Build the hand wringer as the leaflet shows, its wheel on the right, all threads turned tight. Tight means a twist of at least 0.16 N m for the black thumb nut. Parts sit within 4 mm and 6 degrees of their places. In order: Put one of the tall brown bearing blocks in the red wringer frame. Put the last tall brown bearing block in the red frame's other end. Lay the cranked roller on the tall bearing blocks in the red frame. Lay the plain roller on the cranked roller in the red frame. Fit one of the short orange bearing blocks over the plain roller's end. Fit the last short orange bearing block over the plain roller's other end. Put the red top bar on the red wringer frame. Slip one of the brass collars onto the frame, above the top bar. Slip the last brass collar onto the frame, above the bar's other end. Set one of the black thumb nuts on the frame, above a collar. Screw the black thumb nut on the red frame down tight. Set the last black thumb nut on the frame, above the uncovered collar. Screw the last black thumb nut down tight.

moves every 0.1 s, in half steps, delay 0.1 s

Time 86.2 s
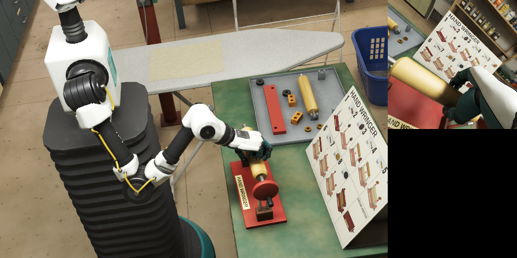C541 R504774519518598500598482512037t514519624i523571625m506571625r490543556l478542551e412783511

hold
R498502504
R496510505
R496524505502500499500
R498532504t503529492
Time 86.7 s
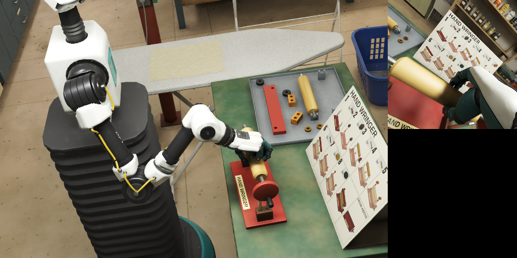C541 R504776519518598500598482512037t514519624i523571625m506571625r490543556l478542551e410784511

R498542504
R498544504
R498546504
R498546504
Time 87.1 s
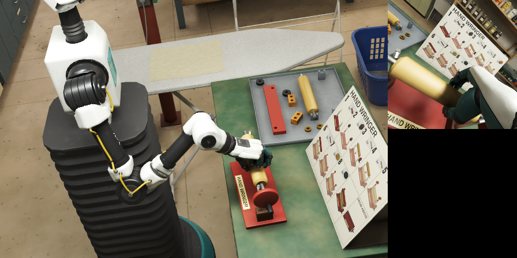C541 R504785519518598501598482511037t514519624i523571625m506571625r490543556l478542551e405786513

R499548503
R498548501
R498548501
R497544502
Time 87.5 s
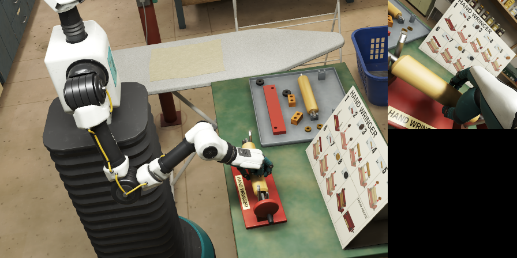C541 R504795519518598501598482511037t515519624i523571625m506571625r490543556l478542551e401787515

R498536504
R498528504
R497520502
R498510501
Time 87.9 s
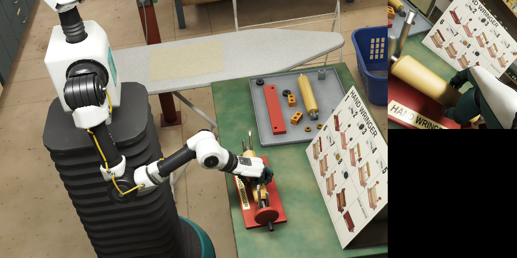C541 R504804519518598501598482511037t514519624i523571625m506571625r490543556l478542551e397788517

R498502501
hold
hold
hold
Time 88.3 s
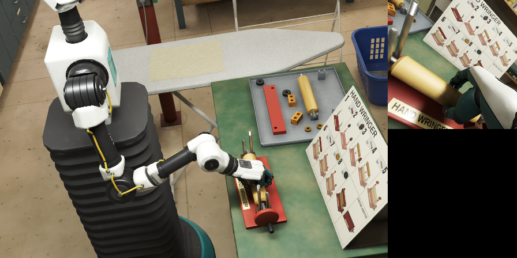C541 R504806519518598501598482511037t514519624i523571625m506571625r490543556l478542551e397788517

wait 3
R498492501
hold
hold
R498496501t502515498i499492499m500493498
Rt501500500i500499500m500499500
Rt500498500i500502500m500502500
Rt500497500i500504500m500504500
Rt500492500i500511500m500511500r500499502l500499501
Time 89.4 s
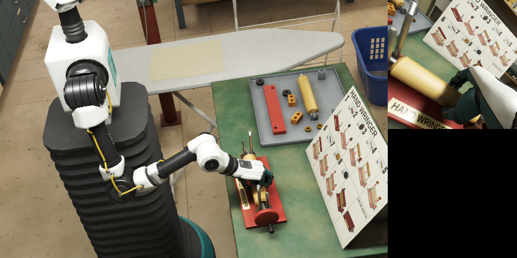C541 R504805519518598501598482511043t515516624i523573626m506574626r490543556l478542551e397788517

Rt500492500m500510500r500497503l500500503
Rt500496500i500506500m500506500r500498506l500499504
Rr500499504
R499490503t500502500r500500503l501498505
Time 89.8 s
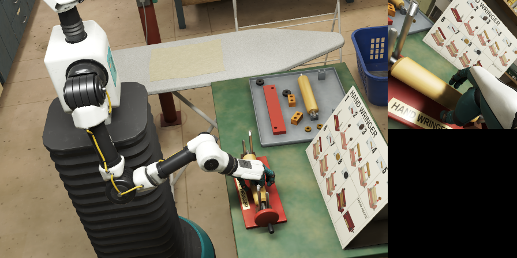C541 R504805519518598501598482511058t514509624i524582626m506583626r490540560l478541554e397788517

R499472503r500500502l501498503
R500450500r500500502l501499503
R503430498497502499500r500500502
R512430485497508502500r500500502l500500502
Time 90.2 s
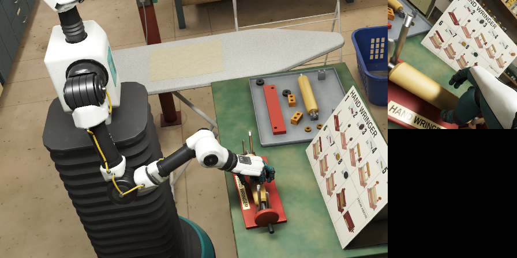C541 R504797519518598501598482511056t515511624i524582626m506582626r490540564l479539559e400787515

R525442466496518505500r500500502l500500501
R534466453494524506500r500500502
R535488455494522506500
R525500469496516505500
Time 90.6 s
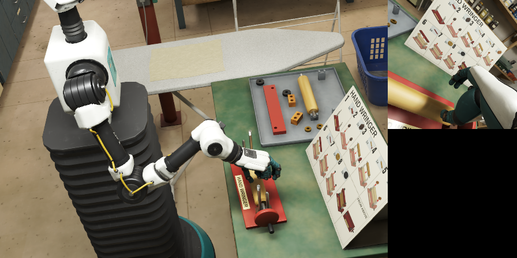C541 R509790512515599496599485500056t515511624i524582626m506582626r490540566l478539560e407785513

hold
hold
hold
hold
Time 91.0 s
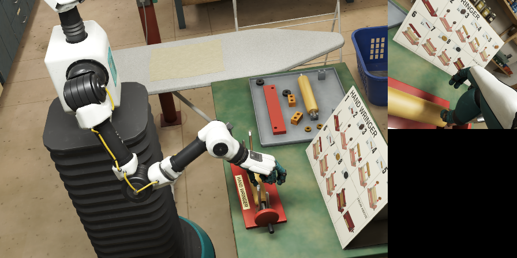C541 R511790509513599494599486495056t515511624i524582626m506582626r490540566l478539560e411784513

R498498501
hold
B500500502
B500500508
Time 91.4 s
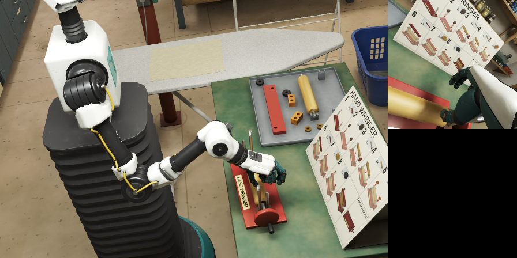C541 R512791509513599494599486495056t515511624i524582626m506582626r490540566l478539560e411784513

R499496503 B500500518
B500500528
B500500537
B499500546
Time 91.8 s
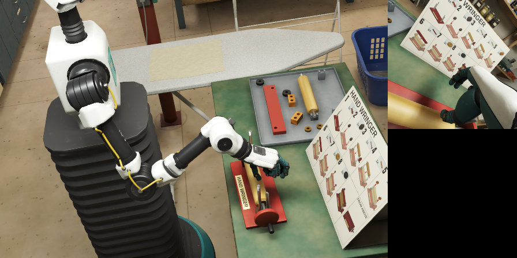C541 R516790518514599495599486503056t515511624i524582626m506582626r490540566l478539560e416784515

B499500554
B500500562
B500500568
B499500573
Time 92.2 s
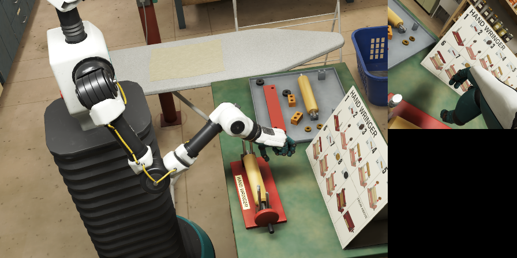C541 R525790543514599498597486520056t515511624i524582626m506582626r490540566l478539560e427784523

B499500577
B500500580
B500500583
B499500585
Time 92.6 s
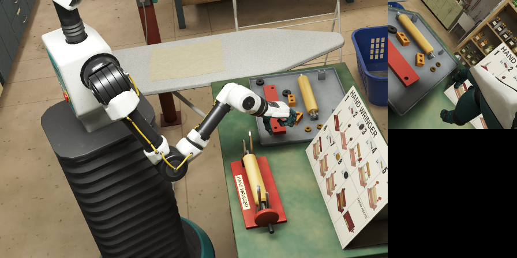C541 R530790577514599501590486542056t515511624i524582626m506582626r490540566l478539560e439784535

B499499584
B499499582
B500500580
B500500577
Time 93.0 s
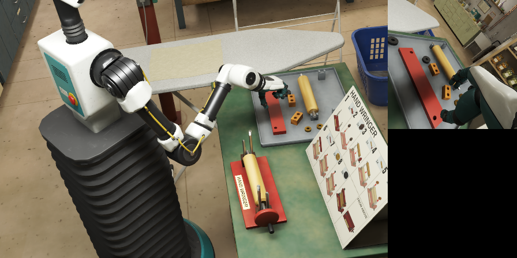C541 R527790609514599504579486560056t515511624i524582626m506582626r490540566l478539560e446784546

B500500572
B499500567
B499500560
B500500552
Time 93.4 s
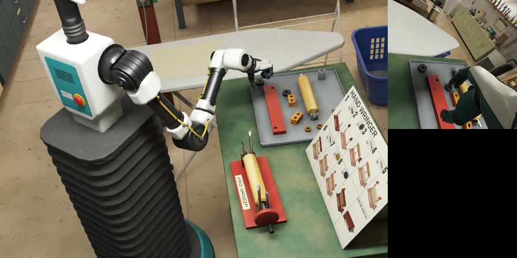C541 R517790641512599507563487576056t515511624i524582626m506582626r490540566l478539560e452784564

B500500545
B500500535
B499500526
B500500516
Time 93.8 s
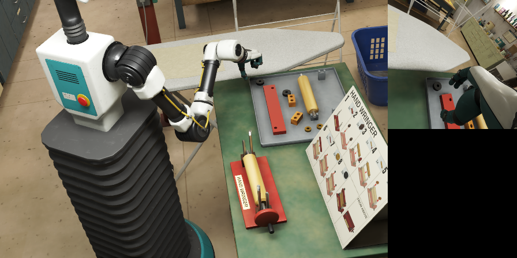C541 R510790655512599508555486582056t515511624i524582626m506582626r490540566l478539560e454784570

hold
hold
hold
R517500493499510502500t501503500i500499500m500498500 B500500501
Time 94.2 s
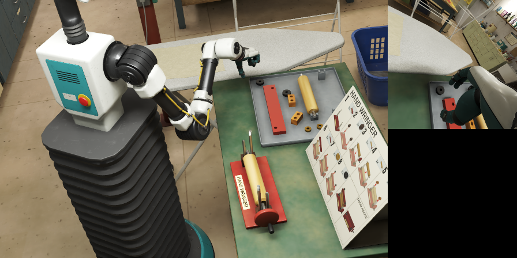C541 R508790657512599509554486583056t515511624i524582626m506582626r490540566l478539560e454784572

R541502484499520502500t501508500i500497500m500496499r500501498l501500498
R568506475498534504500t500503500i500499500m500498500r500501500l501500500
R587508469497542505500t500499500m500501500
R603510464496552507500m500502500r500500501l500500501
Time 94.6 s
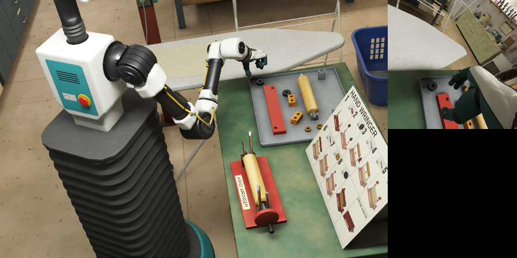C541 R517792654510599506566489574049t515516624i524580626m506580625r490541565l479539559e458782571

R609508460496554507500t500497500
R613504460497556505500
R614502458499558506500
R613500460499558506500
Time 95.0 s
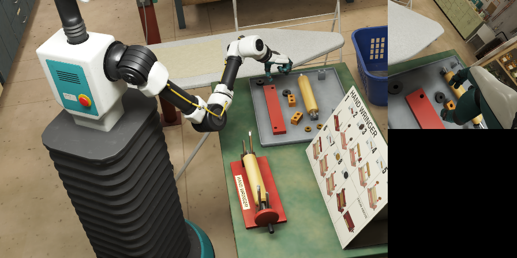C541 R540794646506600501589494545054t515513624i524581626m506581625r490541566l479539560e469776572

R610500458499556506500
R594510464499548506500
R572522471500536504500
R542530483501522503500
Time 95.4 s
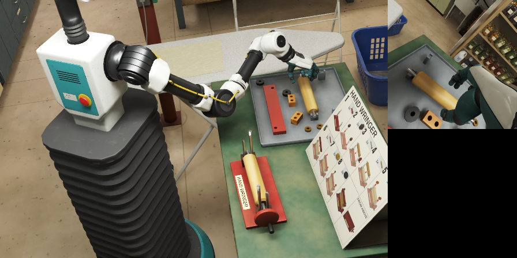C541 R562797638500600500600500509054t515512624i524581626m506582625r490541566l479539560e478766582

R520528492500512500500
R504518497
hold
R496496500501500498500
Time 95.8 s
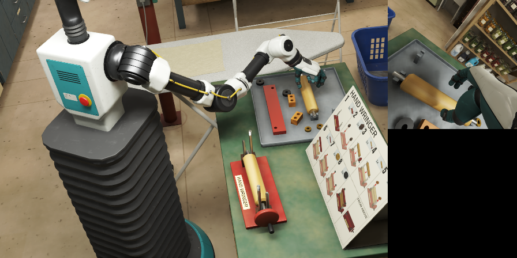C541 R565801636500600500600500503054t515512624i524581626m506582625r490541566l479539560e479765584

R496496500
hold
R498498499
R496502498
R496506498
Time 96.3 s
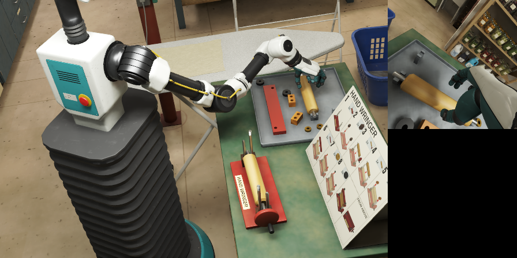C541 R565802637500600500600500503054t515512624i524581626m506582625r490541566l479539560e478765584

R495508497
R496508498
R496510498
R498510499
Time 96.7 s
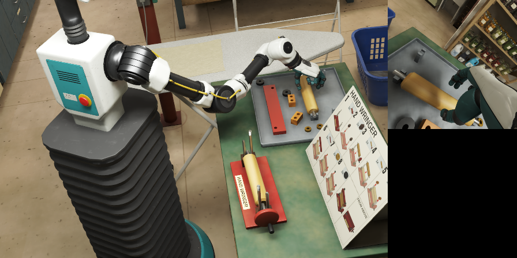C541 R565804636500600500600500503054t515512624i524581626m506582625r490541566l479539560e478766584

R496508498
R496508498
R496508498
R498508499
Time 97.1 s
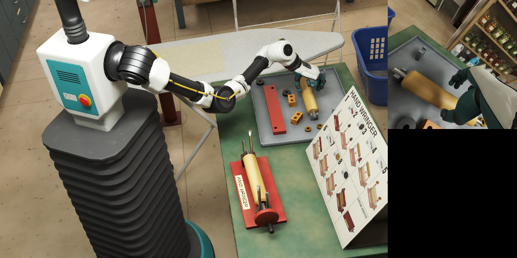C541 R565807636500600500600500503054t515512624i524581626m506582625r490541566l479539560e477766584

R498508499
R496508498
R496508498
R496508498
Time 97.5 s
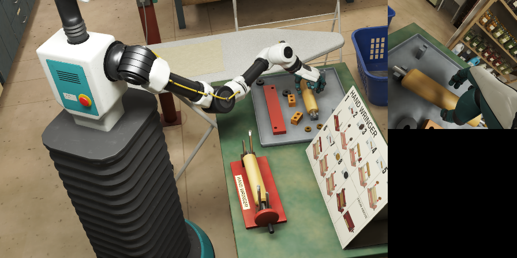C541 R565809636500600500600500503054t515512624i524581626m506582625r490541566l479539560e477766584

R497508501
R497508501
R497508501
R496508498501500498500
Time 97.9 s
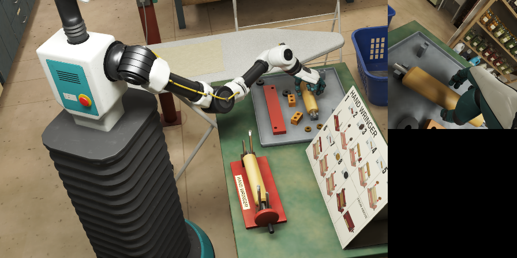C541 R565811636500600500600500503054t515512624i524581626m506582625r490541566l479539560e476766585

R496508498
R496506498
hold
R498496499
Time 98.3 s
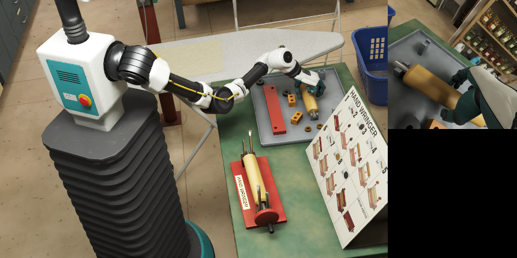C541 R565814636500600500600500503054t515512624i524581626m506582625r490541566l479539560e476767585

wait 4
R497496496
hold
hold
hold
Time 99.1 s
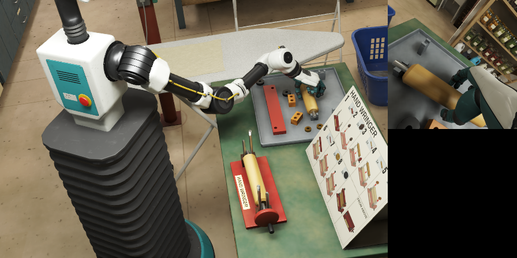C541 R565814636500600500600500503054t515512624i524581626m506582625r490541566l479539560e476767584

Rt500505500i500495500m500495500
hold
Rt500505500i500495500m500495500
Rt500499500i500494500m500495500
Rt500499500i500494500m500495500
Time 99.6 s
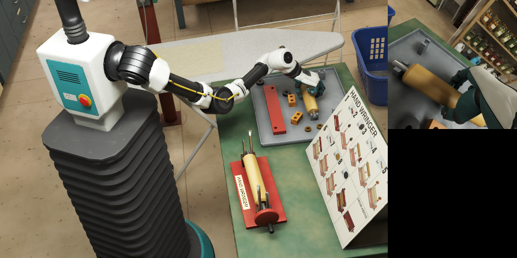C541 R565814636500600500600500503045t515516625i524576626m506577625r490541566l479539560e476767584

Ri500494500m500495500
Ri500498500m500495500
Rm500495500
Rt500506499i500495499m500498499
Rt501518497i499490497m500494497r500500498l500500498
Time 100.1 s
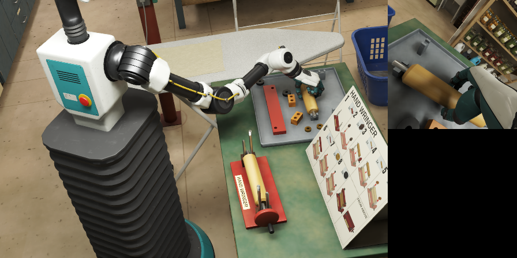C541 R565814636500600500600500503040t515516624i524570626m506571625r490541566l479539560e476767584

Rt502527494i498485496m500489495r500500497
Rt502529493i498484496m499487495l501500497
R496490498t502529493i498484496m499486496r500500497
R496470498r500500497l501501497
R494446499
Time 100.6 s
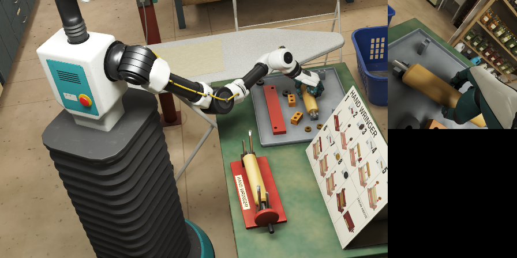C541 R565814636500600500600500503037t515518624i523570626m506570625r490540562l479539556e476767584

R481418502500492500500m500486495r500500497l500500498
R463404502500484500500m500487495l500500498
R437402505499468502500r500501497l500500498
R411410510499456502500
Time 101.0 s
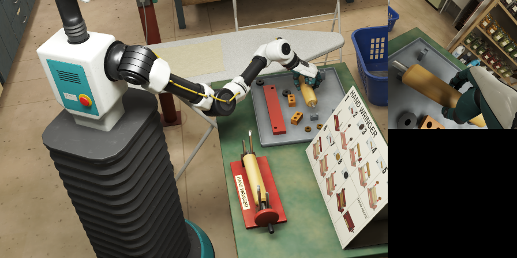C541 R562801636501600501600499508037t515517624i523569626m506570625r490540560l479540554e477767580

R392420511499446502500r500501498l500501498
R383428512498444504500
R380434512498442504500r499501498
R382436513498440504500
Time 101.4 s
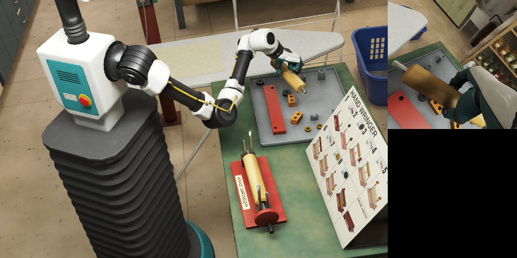C541 R543786638500600500592500540037t515517624i523569626m506570625r490541557l479541552e478769568

R385442512498442504500
R394448512498448504500
R410458511498456504500
R430466510499466502500
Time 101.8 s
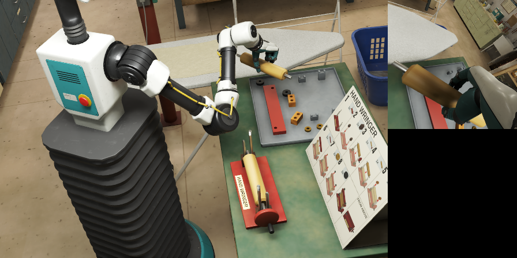C541 R519774641499600498568502573037t515517624i523569626m507570625r490542556l478541551e479768560

R459478507499478502500
hold
hold
hold
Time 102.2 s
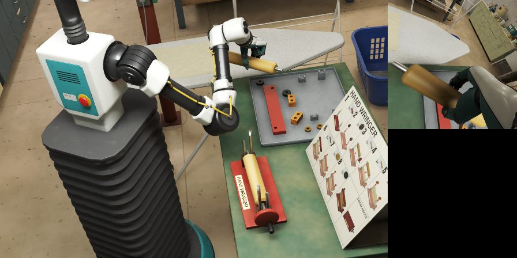C541 R512771641499600497558503582037t515517624i523569626m507570625r490542556l478541551e479768560

hold
hold
hold
R496496505
hold
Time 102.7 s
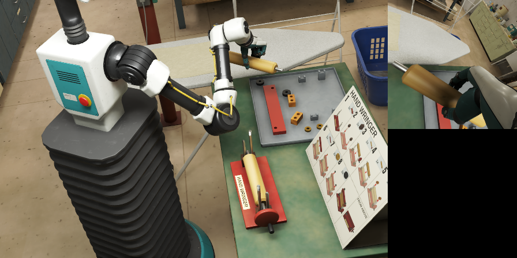C541 R512771642498600497558503582037t515517624i523569626m507570625r490542556l478541551e479768560

hold
hold
B500500499
B500500494
B500500485
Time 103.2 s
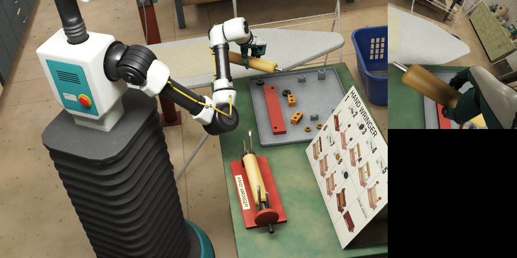C541 R512771642498600497558503581037t515517624i523569626m507570625r490542556l478541551e479768560

Rt503529492r500501500l500501500 B500500474
B500500464
B500500454
B500500444
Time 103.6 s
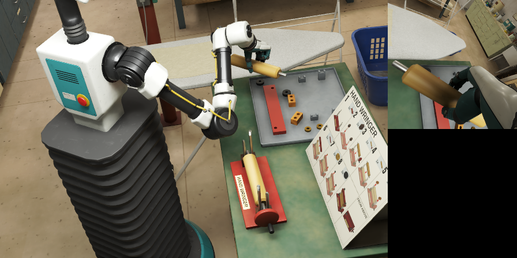C541 R516772633498600497563503577037t515517624i523569626m507570625r490543556l478542551e477768554

B500501436
B500501430
B500500424
B500500421
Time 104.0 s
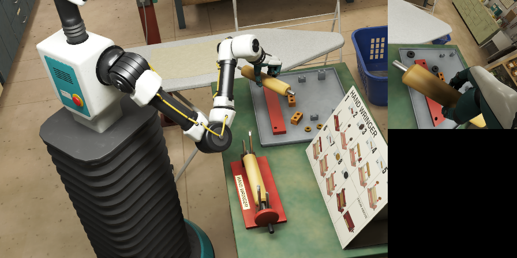C541 R523772608498600498576503565037t515517624i523569626m507570625r490543556l478542551e471768537

B500500419
B500501417
B501500418
B500500419
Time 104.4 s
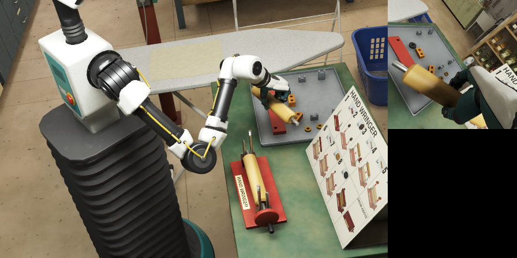C541 R525772569497600499591503542037t515517624i523569626m507570625r490543556l478542551e454768513

B500500423
B500501430
B500501435
B500500443
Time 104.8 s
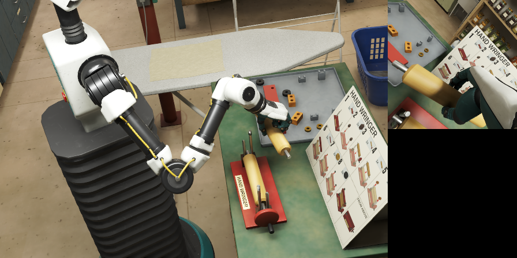C541 R519771538497600499598503522037t515517624i523569626m507570625r490543556l478542551e438768499

B500500452
B500500461
B500500472
B500500483
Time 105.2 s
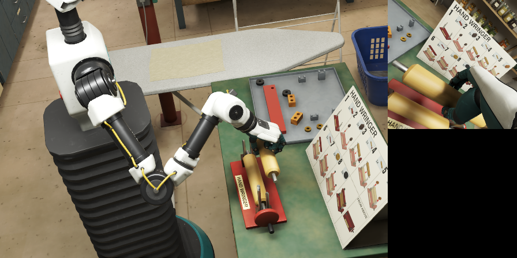C541 R512771520497600500600503509037t515517624i523569626m507570625r490543556l478542551e428768492

B500500493
hold
hold
R491492513501496497500
